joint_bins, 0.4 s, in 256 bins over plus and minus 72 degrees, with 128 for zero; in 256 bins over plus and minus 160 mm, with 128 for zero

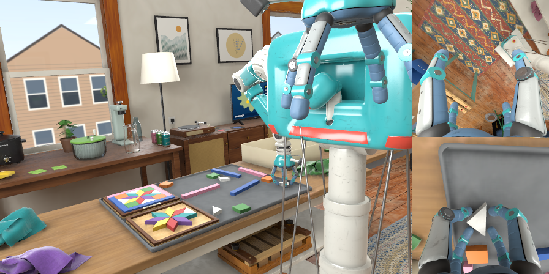R joints -54 74 -65 121 -37 -42 140, -212 -380 22, 0 0 -100, 70 -71 1, 42, tips 0 -27 123, 28 0 123, 0 27 123, -28 0 123. L joints 87 55 -62 75 -85 105 -52, 497 292 448, 0 1 -100, -1 -100 -1, 126, tips 0 73 123, 73 0 123, 0 -73 123, -73 0 123. Torso joints 588. Base. Camera 804 466 479, -58 -79 -18, -80 60 -7

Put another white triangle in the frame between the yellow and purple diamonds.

128 128 128 127 128 128 128 50 128 134 128 123 128 128 128 123 128 132 128 128 128 128 128 128 128 128 128 255 128 128 128 128 128 128 128 128 128 128 128 128 128 128 128 128
